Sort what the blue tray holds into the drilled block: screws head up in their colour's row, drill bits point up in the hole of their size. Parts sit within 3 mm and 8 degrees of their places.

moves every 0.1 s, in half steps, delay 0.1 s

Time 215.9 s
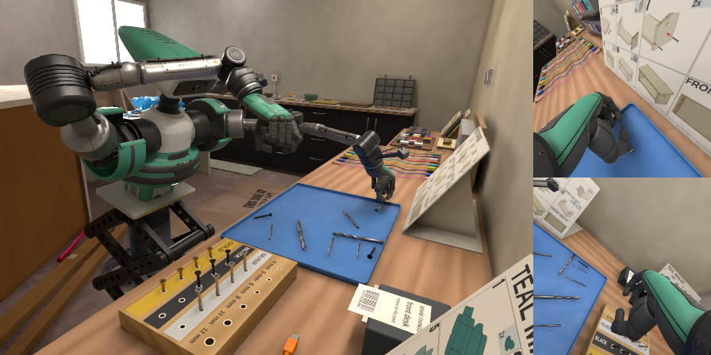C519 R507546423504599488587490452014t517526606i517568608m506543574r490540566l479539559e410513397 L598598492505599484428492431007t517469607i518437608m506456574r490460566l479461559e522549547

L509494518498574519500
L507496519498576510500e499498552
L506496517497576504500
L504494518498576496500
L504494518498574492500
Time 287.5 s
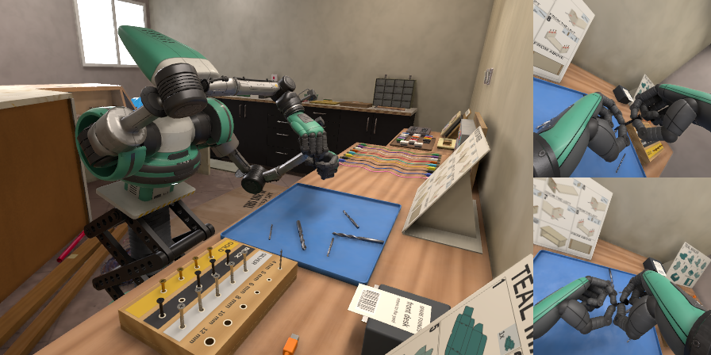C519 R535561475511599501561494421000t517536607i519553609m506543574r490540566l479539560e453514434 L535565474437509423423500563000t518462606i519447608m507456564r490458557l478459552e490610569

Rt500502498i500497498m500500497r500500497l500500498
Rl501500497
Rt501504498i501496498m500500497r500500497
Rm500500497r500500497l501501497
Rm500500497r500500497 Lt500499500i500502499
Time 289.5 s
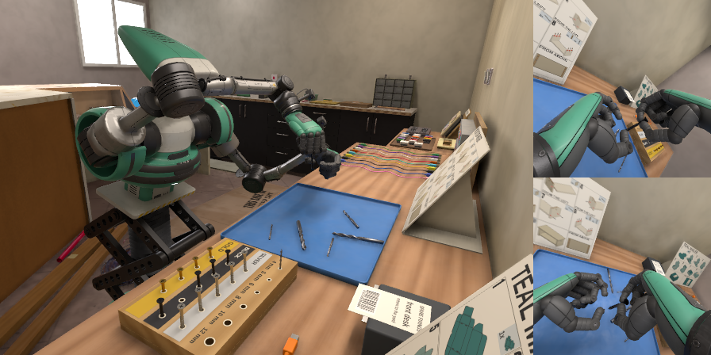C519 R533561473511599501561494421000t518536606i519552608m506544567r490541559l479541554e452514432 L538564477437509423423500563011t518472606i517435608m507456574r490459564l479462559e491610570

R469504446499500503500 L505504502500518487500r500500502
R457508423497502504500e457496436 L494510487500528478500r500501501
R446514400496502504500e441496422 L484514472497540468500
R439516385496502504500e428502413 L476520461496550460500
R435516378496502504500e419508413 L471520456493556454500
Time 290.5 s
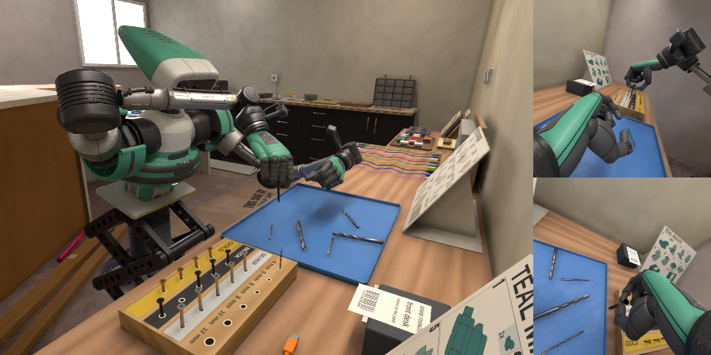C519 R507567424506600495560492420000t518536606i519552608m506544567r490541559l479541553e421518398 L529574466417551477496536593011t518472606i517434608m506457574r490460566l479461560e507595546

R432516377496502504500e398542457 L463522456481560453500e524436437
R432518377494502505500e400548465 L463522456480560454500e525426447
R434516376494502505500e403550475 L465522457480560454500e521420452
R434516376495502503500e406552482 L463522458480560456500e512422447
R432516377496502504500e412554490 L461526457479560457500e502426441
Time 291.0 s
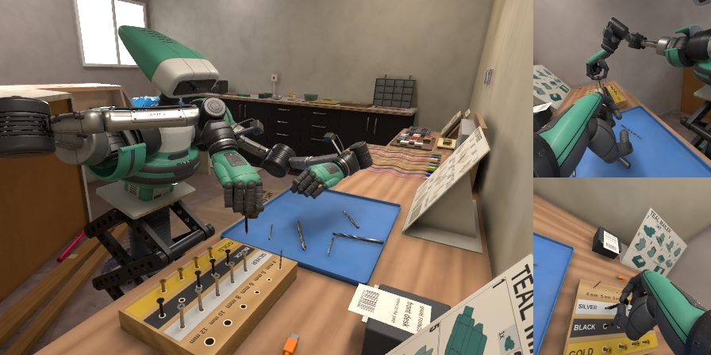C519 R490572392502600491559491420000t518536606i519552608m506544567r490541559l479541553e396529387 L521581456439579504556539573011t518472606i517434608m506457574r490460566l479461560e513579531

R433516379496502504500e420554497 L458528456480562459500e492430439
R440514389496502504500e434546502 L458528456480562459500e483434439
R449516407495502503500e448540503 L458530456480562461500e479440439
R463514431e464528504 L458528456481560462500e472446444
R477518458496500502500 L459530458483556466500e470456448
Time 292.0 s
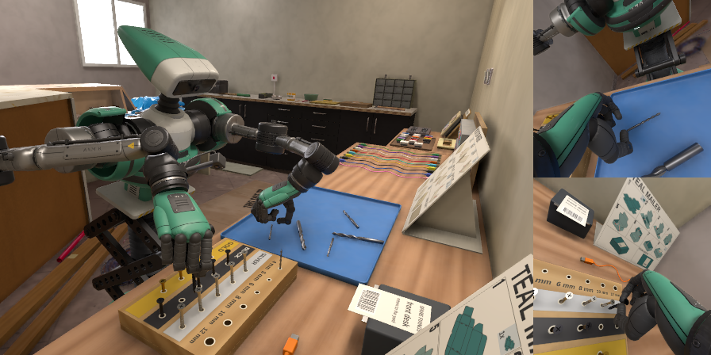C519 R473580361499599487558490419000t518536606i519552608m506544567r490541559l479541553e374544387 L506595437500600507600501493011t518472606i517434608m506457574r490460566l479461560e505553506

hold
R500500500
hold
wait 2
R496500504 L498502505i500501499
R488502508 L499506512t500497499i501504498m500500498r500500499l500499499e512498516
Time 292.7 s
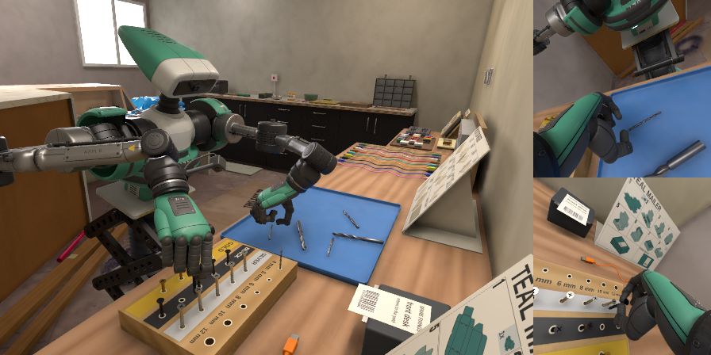C519 R473581361499599487558490419000t518536606i519552608m506544567r490541559l479541553e374545387 L505595437500600507600500491011t518472606i517434608m506457574r490460566l479461560e505552506

R482504513 L499514521500502500500t500498500i500503500m501500500r500500501l500499500e520496526
R478506518 L500522527t500499500i500501500r499500500e524500530
R478508518 L498530528t500497499i500503499m500500498r500499498l500500498
R480510514 L501532524t500501500i500501500m500500501r500499500l500501500
R486510512 L500532518502500499500t500499500i500503500m499500500r500500499l501500500
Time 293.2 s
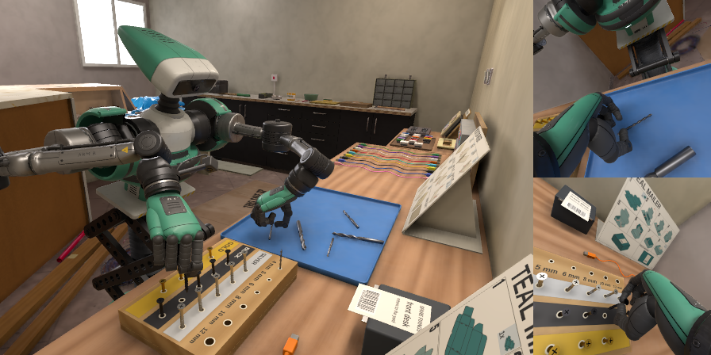C519 R469583364499599486558490420000t518536606i519552608m506544567r490541559l479541553e370547388 L505600442501600507600500490006t518469605i518438607m506457573r490460565l478460558e509553512

R492510506 L500530509t500500501i500499501m500500502r500500502
R496510500 L499524503
R496514496 L499516503r500500501l500500501
R497514495 L498508501
R497512495
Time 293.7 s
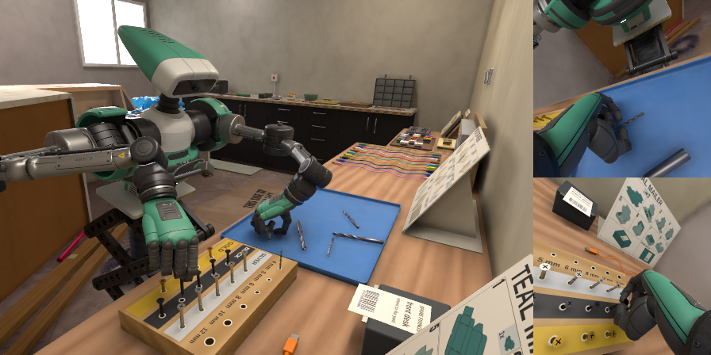C519 R467586365499599487558490419000t518536606i519552608m506544567r490541559l479541553e367549389 L505606444501600507600500490006t517469606i518438607m506457574r490460566l479461560e511556514

R499512498
R500514500
R501510502 Li499498501
hold
R500500500 Lt500501501
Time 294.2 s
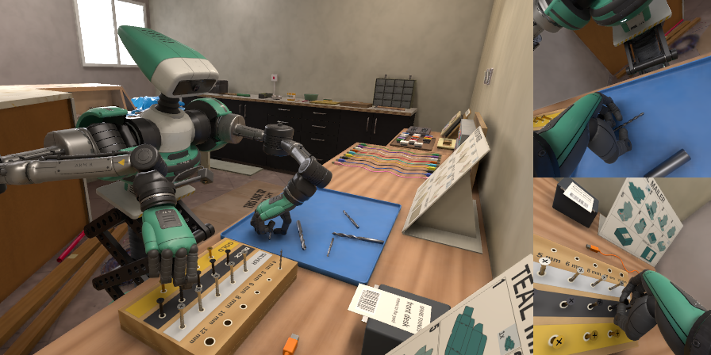C519 R467589365499599487558490419000t518536606i519552608m506544567r490541559l479541553e367550389 L505606444501600507600500490006t517468606i518438607m506457574r490460566l479461560e511556514

Li499498502
L500504500
R500502500m500501499r500501499 Lt500496501i500504501
R500508500i500496498l500500499
R500516500m500501498 Lt500496500
R500524500r499501499 Lt500497500i500505500
R500524500
R502520499 Li500504501
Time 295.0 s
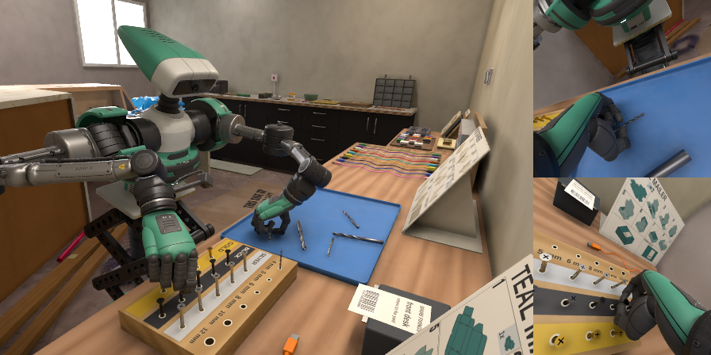C519 R467592365499599487558490419000t518536606i519552608m506545565r490542558l478541553e367551389 L505606444501600507600500490000t518464606i518442607m506457574r490460566l479461560e511556514

R502512499 Lt500498501i500504501
R500506500 Li500504501
Lt500498500
Lt500500499i500501499
Lt501498498i501503498m500500497r500500497l500500498
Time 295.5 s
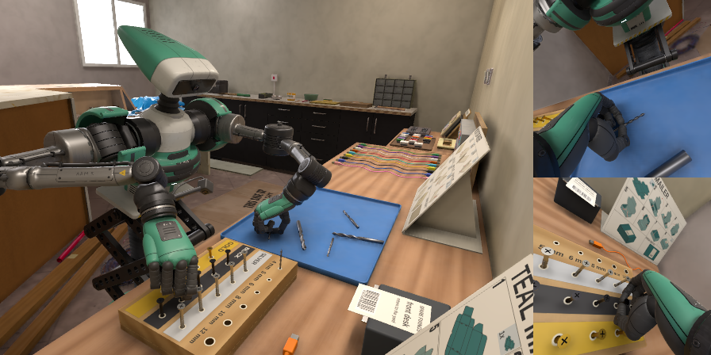C519 R467594365499599487558490420000t518536606i519552608m506545565r490542558l478541553e366551389 L505606444501600507600500490000t517462607i519447608m506457574r490460566l479461560e511556514

hold
Lt500497499m500500497r500500497l501500497
Lm500500497r500500497l501499497
Li500503499m500500497r500500497
Rt501503499i501497498 Lm500500497r500500497l500500498
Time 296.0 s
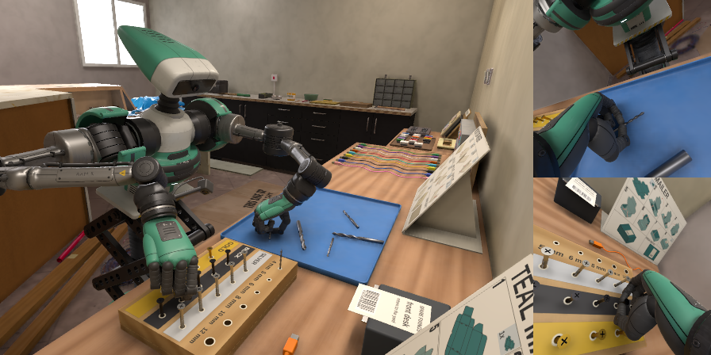C519 R467594365499599487558490420000t518536606i519552608m506545565r490542558l478541553e366551389 L505606444501600507600500490000t518462606i520447607m507457571r490460563l479460557e511556514

Rt500501500i500499500 L503500501m500500497r500500497l500500498
Rt500499500i500501500 L503494501
Rt500498500 L502484499m500500497r500499498l500499498
R500500500t500497500i500502500 L502474499
R500492500t500497501i499503500 L503470501498498501500
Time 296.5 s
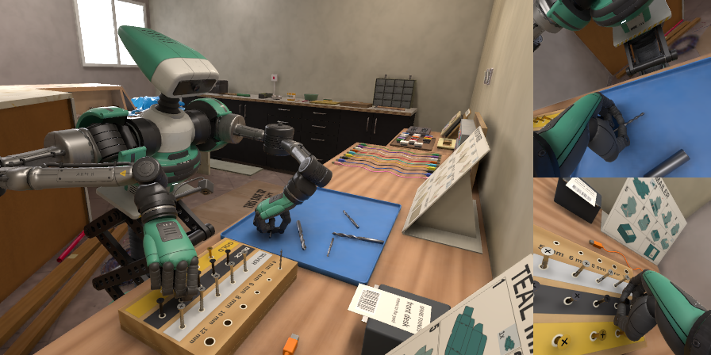C519 R467594365499599487558490420000t518535605i519553608m506545565r490542558l478541553e366551389 L505605444501600508600500490000t518462606i519447608m507457566r490459559l479460554e511556515

R500482500t500494501i499508500m500500502r500499501l500500501 L504470504500492504500i501504498m500499499r499499499
R501476502t499492501i498512500m500498504r500500502l500499504 L509470509500478509500
R504474507t500495500m500499503r500500502 L516470514498464514500e525496541
R511472521t500499500m500499507r501497504l500500503 L526472521500450522500e531502563
R521470539i500501500r501498504l500500502 L530470525501440529500
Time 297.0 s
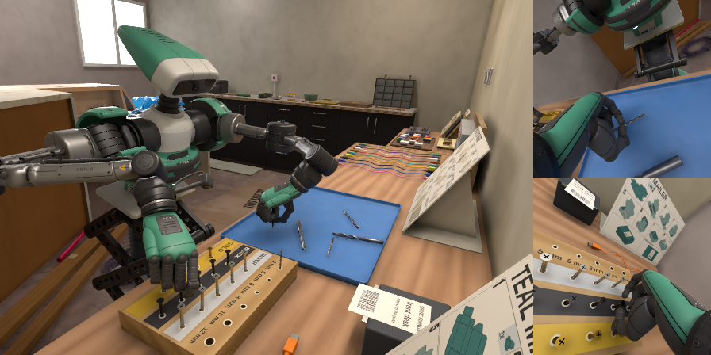C519 R467591365499599487558490419013t517526607i517565608m506543568r490542560l478540556e367550389 L506597446495600507600505504000t518462606i519448608m507456564r490458558l478459553e514554519

R537470564504500498500m500500505 L532470529505432533500
R547466586505500497500r500501503l501499503e555454489 L533470530507430537500
R557464606505498497500e570440488 L534472532508432538500
R561460615504498496500e579432492 L534472532509434540500
R565460617506498495500e591434499 L533472530511434544500
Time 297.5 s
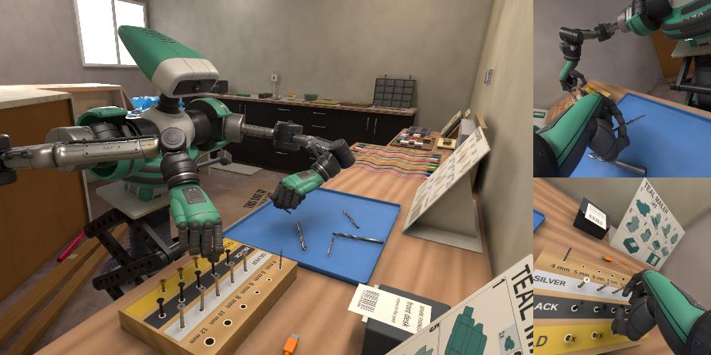C519 R476583382500599489559491419012t517527606i517566608m506543574r491540565l479539559e378542386 L513590452465594499578529556000t518462606i519448608m507456564r490458558l478459553e520558540

R565458617506498495500r500500501e597434507 L533472530512436546500e501532591
R565458617506498495500e602434516 L531470531512438547500e493540589
R563458618506498495500e603436527 L530472534511440548500e486538589
R563458618506498495500e604442538 L530474534510440551500e481536588
R566458619506498495500e603448545 L532472533511442553500e477530588
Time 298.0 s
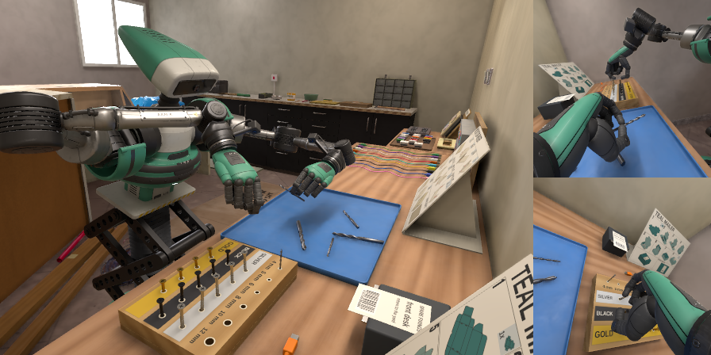C519 R492573411505600493559492420012t517527606i517566608m506543574r491540566l479539560e402525389 L520582459436575480522542588000t518462606i519448608m507456564r490458558l478459553e520566562

R566460619506498495500e601454555 L530472534510444555500e470530584
R565460617507498496500e597460561 L530472534508444556500e465526582
R565458617506498495500e590464569 L529470537506446557500e460524580
R562458616506498495500e587470575 L529468537505448560500e460514576
R561462613504498496500e578476580 L528472538503452559500e459510570
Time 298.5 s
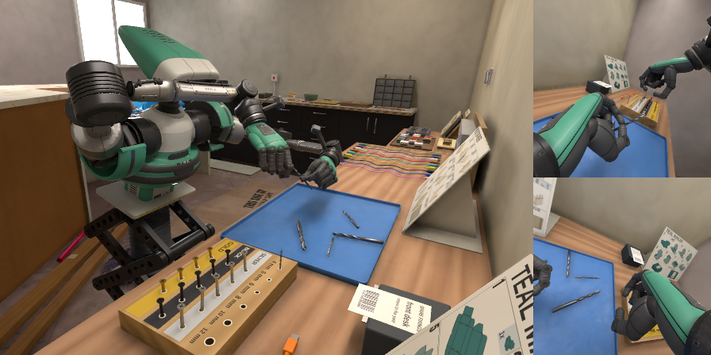C519 R509563441508600498560494420012t517528606i517566608m506543574r491540566l479539560e426513403 L528573466425543450460530586000t518462606i519448608m507456564r490458558l478459553e513572583

R559462605504498496500e568480578 L526470534501456555500e459504561
R548470588504498496500e553488567 L521476528501464547500e466502548
R535476565504500496500e537492553 L517480521500472536500e475498535
R520488537503500496500 L510488511500484522500
R512492519 L504492504499492512500
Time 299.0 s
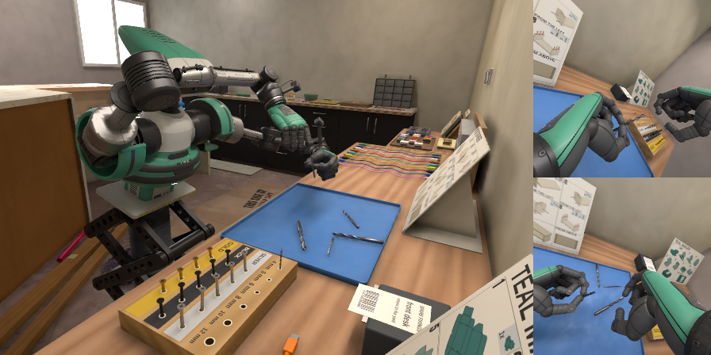C519 R522555465511599502561495421012t517528606i517566608m506543574r491540566l479539560e442509421 L534566474435513425425503566000t518462606i519448608m507456564r490458558l478459553e504573597

L501496502
R501498502
hold
hold
hold
R505502502502500499500
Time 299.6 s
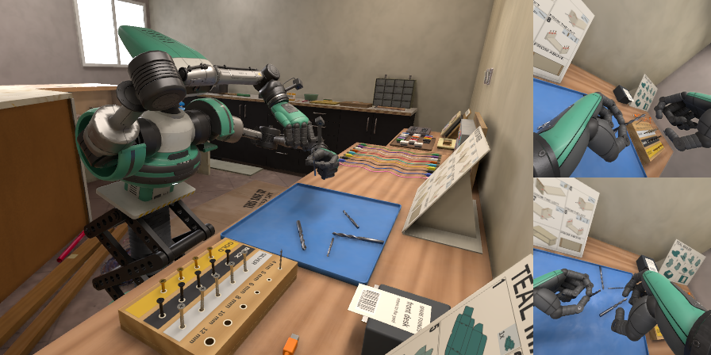C519 R524554468512599503561495421012t517528606i517566608m506543574r491540566l479539560e444509423 L535565474437509423423500564000t518462606i519448608m507456564r490458558l478459553e503572598

R514504506
R524508513503500496500
R532512520
R536516522503500496500
R537516524
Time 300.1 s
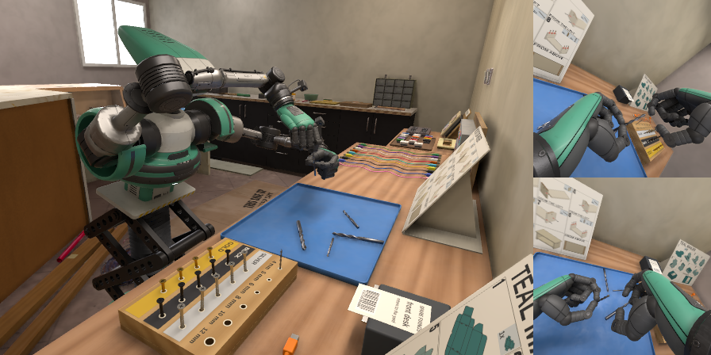C519 R529556471514599504561495421012t517528606i517566608m506543574r491540566l479539560e446510426 L535565474437509423423500564000t518462606i519448608m507456564r490458558l478459553e503573598

R530514521
R521510516
R512506510
hold
R500502500
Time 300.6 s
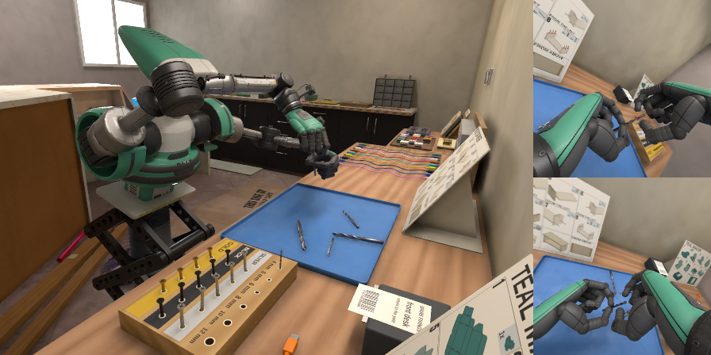C519 R535559475514599505560495420012t517528606i517566608m506543574r491540566l479539560e451513431 L535565474437509423423500564000t518462606i519448608m507456564r490458558l478459553e503573598

hold
hold
R500498500
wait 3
R498500501t500505500i501495500
R499502503
Ri500495500
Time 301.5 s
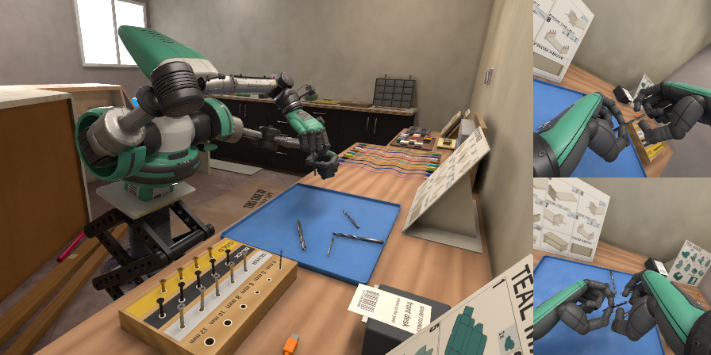C519 R535559475515599505560495420011t517528606i518565608m506543574r491540566l479539560e452513431 L535565474437509423423500564000t518462606i519448608m507456564r490458558l478459553e503573598

Rt500502500i500495500 Lt501497499i500504497l500500499
Ri500495500
Rt500502500i501495500
Rt500503500i501494500
Rt500504500i501495500
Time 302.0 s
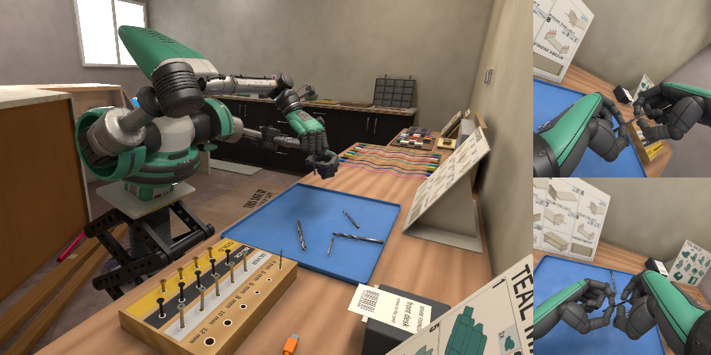C519 R535559475515599505560495420002t517533607i518557608m506543574r491540566l479539560e452514432 L535565474437509423423500564000t518462606i519448608m507456564r490458557l478459552e503573598

Ri500495499
Rt500503500i500499500
Rt500503500
Rt500499499i500498499
Rt500500499i500496498m500500498r500500498l500500498
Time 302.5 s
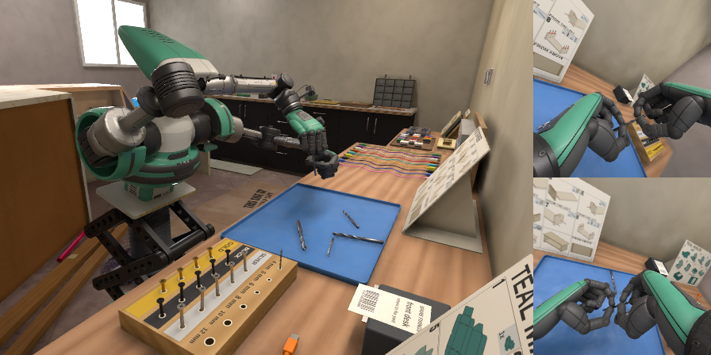C519 R535559475515599505560495420000t517538607i519553609m506543574r491540566l479539560e452514432 L535565474437509423423500564000t518462606i519448608m507456564r490458557l478459552e503573598

Rm500500497r500500497
Rt500502499i501496498m500500497l500500497
Rt500501499i500498499m500500499r500500499l501500500
Rt500501500i500501500m500500502r500500502l500500502
Rt500499500l500500502
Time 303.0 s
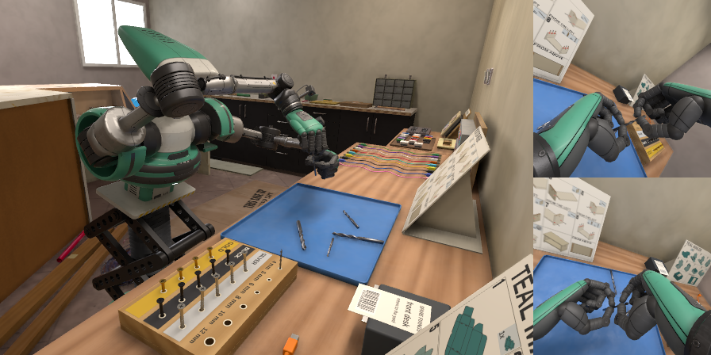C519 R535559475515599505560495420000t517537606i519552608m506543571r491540563l479539557e452514432 L535565474437509423423500564000t518463606i519448608m507456564r490458557l478459552e503573598

Rt500498500i500502500
Rt500497500i500503500
Rt500496500i499503500
Rt500496500i499507499
Rt500498500m500500501
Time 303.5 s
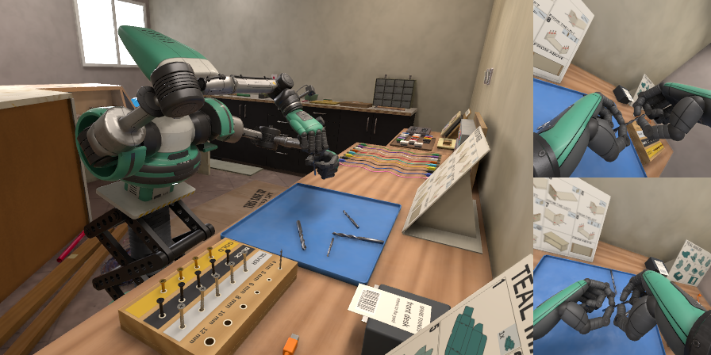C519 R535559475515599505560495420001t517534606i519556609m507543573r491540566l479539559e452514432 L535565474437509423423500564000t518462606i519448608m507456564r490458557l478459552e503573598

Rt500500501
Rt500501500
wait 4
R499500498
hold
R498500496
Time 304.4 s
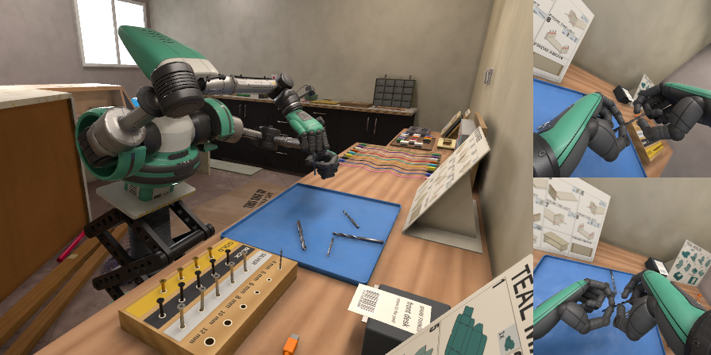C519 R535559475515599505560495420004t517533606i518561608m507543574r491540566l479539559e452514431 L535565474437509423423500564000t518462606i519448608m507456564r490458557l478459552e503573598

hold
R496498497
hold
hold
hold
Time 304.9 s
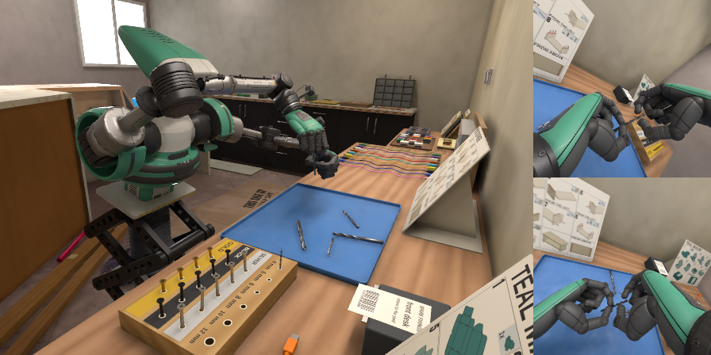C519 R534559474515599505560495420004t517533606i518561608m507543574r491540566l479539559e451513431 L535565474437509423423500564000t518462606i519448608m507456564r490458557l478459552e503573598

R501500502t500502500i500497500
Rt500505500i500495500
hold
Ri500495500
Ri500495500
Ri501495500
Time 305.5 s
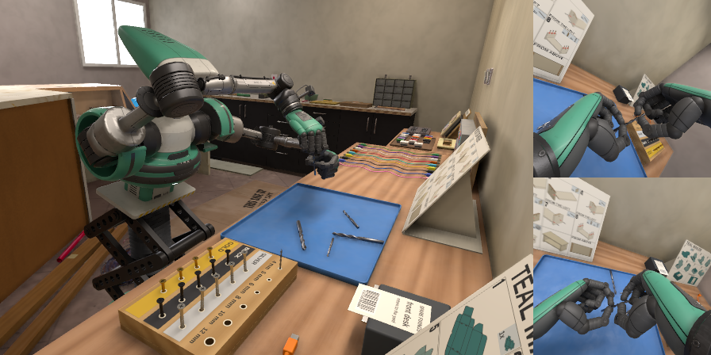C519 R535559475515599505560495420000t517538606i519556608m507543574r491540566l479539559e452514431 L535565474437509423423500564000t518462606i519448608m507456564r490458557l478459552e503573598

Rt500501500i500498500
Rt500499499
Rt501501499i501497498m500500498r499500499l500500499
Rm500500497r499500497l500500497
Rm500500497
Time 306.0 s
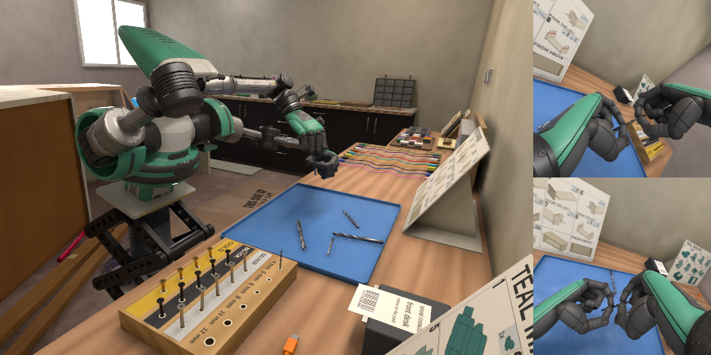C519 R535559474515599505560495420000t518537606i519553608m507543573r490540565l479539559e451514431 L535565474437509423423500564000t518462606i519448608m507456564r490458557l478459552e503573598

Rt500502499i500497499m500500497r500500497 Lt500499500i501502499
Rm500500497r500501498l501501498 Lt501500500i500501500
Lt500501500i500499500
Rr500501499 Lt500502500i499498500
Lt500503500i500497500
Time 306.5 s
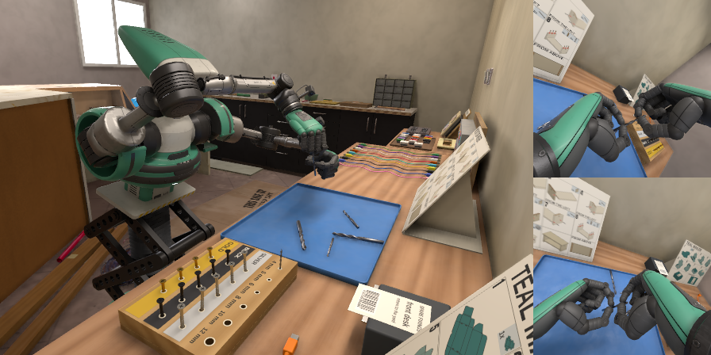C519 R535559475515599505560495420000t518537606i519553608m507544569r490541561l479540555e451514431 L535565474437509423423500564000t518463606i519447608m507456564r490458557l478459552e503573598

Lt500503500i500496500
Lt500508501i499490500m500501503r500501502l501501502
Lt499508501i498490500m500500506r500501504l501501504
Lt500505501m500500506l500501503
Lt499501499m500500506
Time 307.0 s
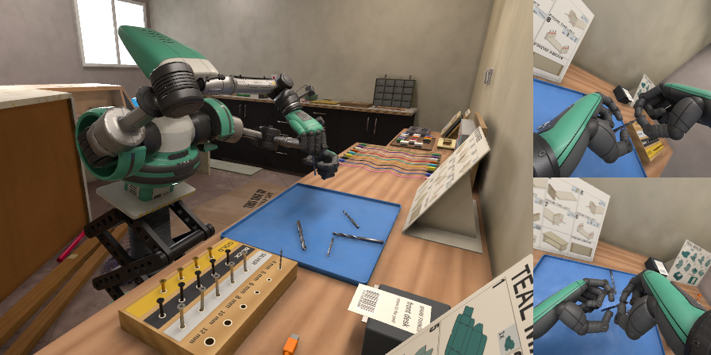C519 R535559475515599505560495420000t518537606i519553608m507543568r490541561l479540555e451514431 L535565474437509423423500564010t518472607i518436608m507456568r490459560l478460555e503573598

Lt500500499i500499500r500500502l500500502
Lm500500503
R497500499 L502500504r500500502
R496498496 L506498508r500500502l501500502
R493496490e491494491 L512498514r500500502
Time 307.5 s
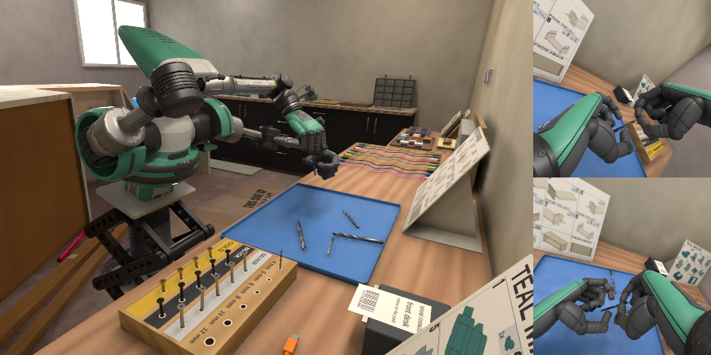C519 R534559474515599505560495421000t518537606i519553608m507543568r490541561l479540555e451514431 L535565475437509423423500564012t518472606i517434608m507456574r490459563l478460557e503573598

R488496486e488490488 L516496519r500500502
R486496476 L519498520500502500500l500500501e496508502
R482492460503500501500 L519502515504504498500r500501501e501512493
R477490436505498502500 L516510501508508498500r500501501
R471488405508498503500 L515516481516514496500
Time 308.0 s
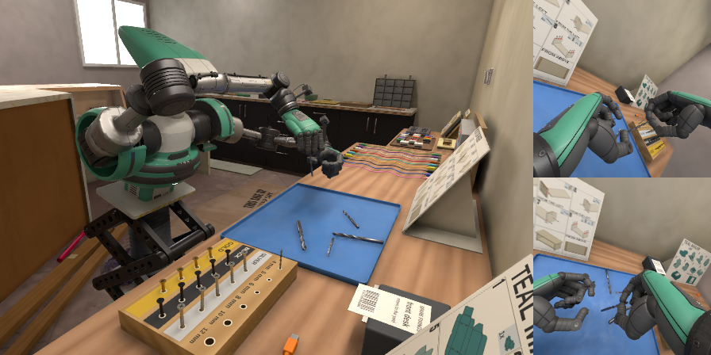C519 R531558468514599506560496420000t518537606i519553608m507543568r490541561l479540555e448512426 L540565479435511424424499565012t518472606i517434608m507456574r490460565l478461559e502574599

R465490379511498504500 L513524462526520494500
R461492359513496505500e417522401 L513532449535524489500
R458498349513496505500e411530406 L512534443544522485500
R456502348513496505500e409538416 L511536441549518482500
R455510351513498505500e411542428 L509532442552512479500
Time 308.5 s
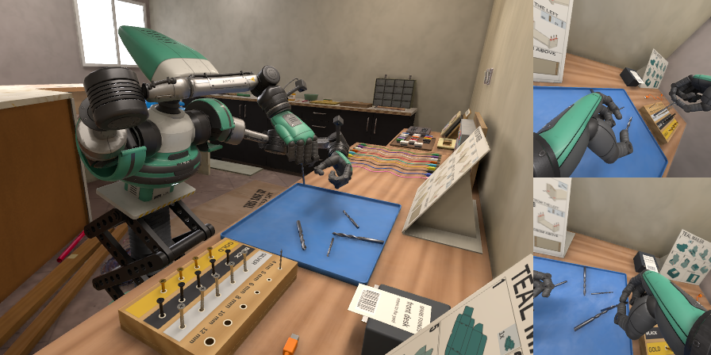C519 R522557436511598516563505422000t518537606i519553608m507543568r490541561l479540555e431517404 L543573469425534443436486575012t518472606i517434608m507456574r490460566l478460559e512573584

R457520350513498505500r500500499e414546440 L507534443555508475500
R457530350513498505500t500503499i501497498m500500499l500500499e422548452 L506532444554502469500
R457538351512498505500e429550461 L505532446552496465500
R459544355511498504500m500501498r500501499e437544471 L505530448548490461500
R459548359511498504500i500496498 L505528451544484458500
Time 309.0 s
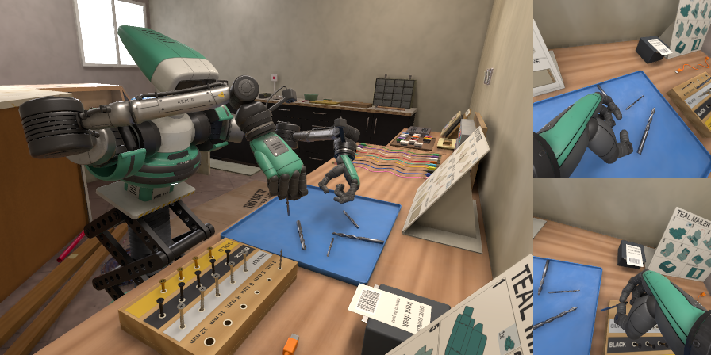C519 R511563400507596528564517425000t518537606i519553608m507544568r490541560l479540554e410528389 L545583456437571469432468566012t518472606i517434608m507456574r490460566l478460559e521563563

R464546373511498504500 L501526453539482456500
R466544392510498502500 L497528454535478454500
R476538420505498502500 L498528456530478452500
R486530449503498501500 L498528461523476453500
R495524476 L498522465516478456500
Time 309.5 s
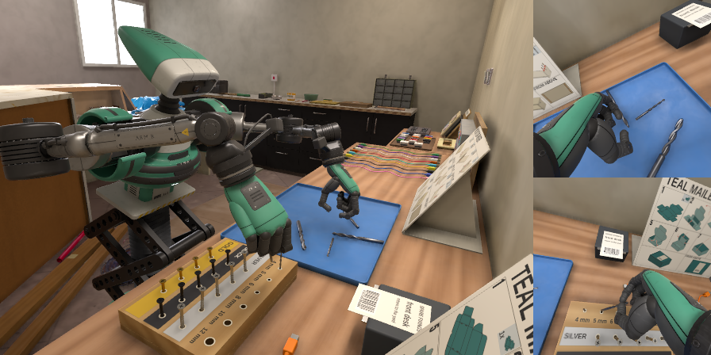C519 R504574373504593536565525428000t518537606i519553609m507544566r490542560l479540554e401537385 L547591445473596487412481544012t518472606i517434608m507456574r490460566l478460559e522554547

R498520492500500500500i501497498 L498516474511482463500
R498518501m500500501 L498512483507488474500
R499514503 L498508492505494487500
R500508500r500499501 L498504496502498495500
R500504500
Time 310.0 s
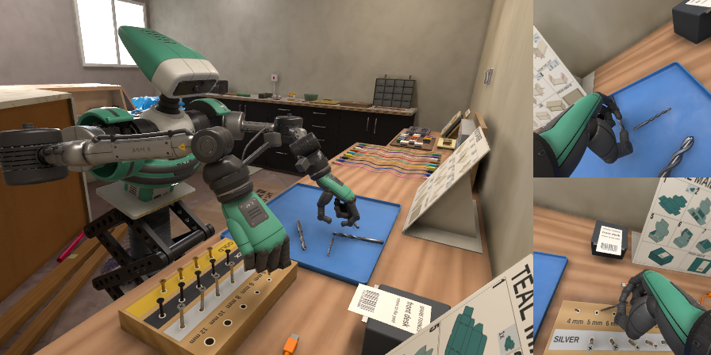C519 R503579371504593536565525428000t518537606i519553608m507544567r490542560l479540554e401540385 L547595440497600493405500532012t518472606i517434608m507456574r490460566l478460559e520551538

hold
L500500500500500500500
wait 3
R499500503
R499502507
R498504510
R499506512
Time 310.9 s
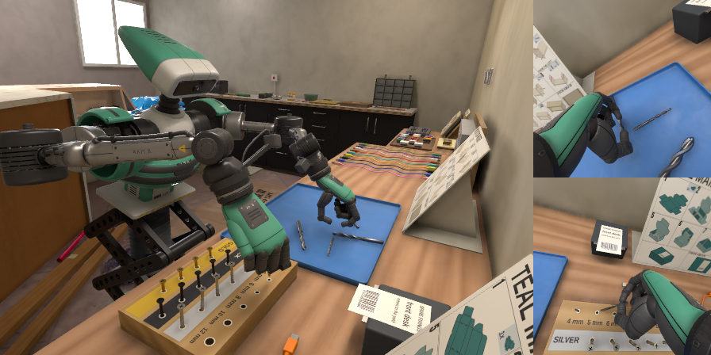C519 R503580371504593536565525428000t518537606i519553608m507544567r490541560l479540554e401540385 L547595440498600493405500532012t518472606i517434608m507456574r490460566l478460559e520552537

R500508509
R499506507e494496501
R500504504
R499500503
hold
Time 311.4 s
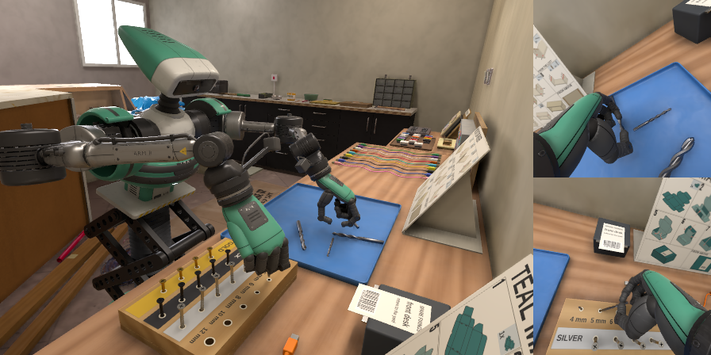C519 R503581373504593536565525428000t518537606i519553608m507544567r490541560l479540554e400539385 L548595440498600493405500532012t518472606i517434608m507456574r490460566l478460559e520551537

hold
hold
hold
R500502500
R500506500
R500508500
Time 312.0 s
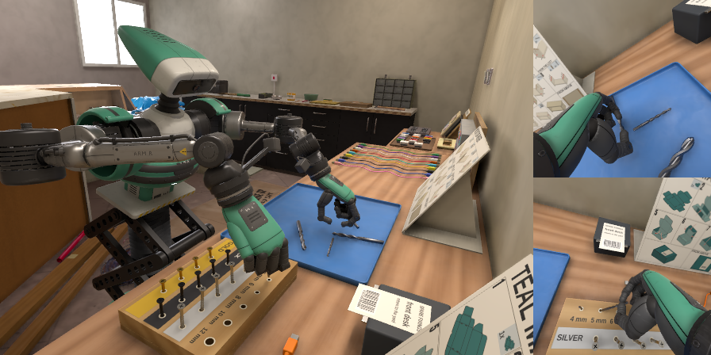C519 R503581373504593536565525428000t518537606i519553608m507544567r490541560l479540554e400540385 L547595440498600493405500532012t518472606i517434608m507456574r490460566l478460559e520551537

R500508500
R500506500
R501506502
R501506502
R498506501
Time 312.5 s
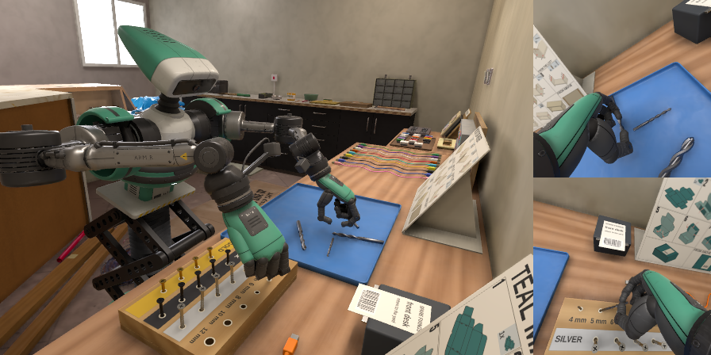C519 R503584373504593536565525428000t518537606i519553608m507544567r490541560l479540554e400540385 L547595440498600493405500532012t518472606i517434608m507456574r490460566l478460559e520551537

hold
R500500500
R501500502497500499500
hold
hold
